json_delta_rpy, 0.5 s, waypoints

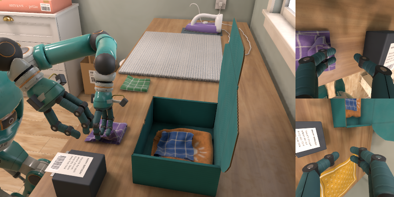R 576 -201 991, 64 1 -77, 77 2 64, 24, tips 0 -21 145, 12 20 147, -12 20 147. L 538 -15 821, 0 -38 -92, -2 -92 38, 40, tips 0 30 145, 12 -28 146, -12 -28 146. Base. Camera 848 -644 1382, -20 83 -53, 97 23 0

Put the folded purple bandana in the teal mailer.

{"right": {"position": {"x": 0.1, "y": 0.1, "z": -0.1}, "thumb": {"thumb_x": 0.0, "thumb_y": 0.2, "thumb_z": -0.1}, "index": {"index_x": 0.0, "index_y": 0.4, "index_z": 0.1}, "middle": {"middle_x": 0.0, "middle_y": -0.1, "middle_z": 0.0}}, "left": {"position": {"x": -5.1, "y": 58.0, "z": 20.7}, "rotation": {"roll": 11.3, "pitch": 0.2, "yaw": -0.5}, "thumb": {"thumb_x": 0.0, "thumb_y": 0.5, "thumb_z": 0.3}, "index": {"index_x": 0.0, "index_y": -0.7, "index_z": 0.0}, "middle": {"middle_x": 0.0, "middle_y": -0.1, "middle_z": -0.1}}, "base": {"forward": 0.2, "left": 0.0, "turn_left": 0.0}}
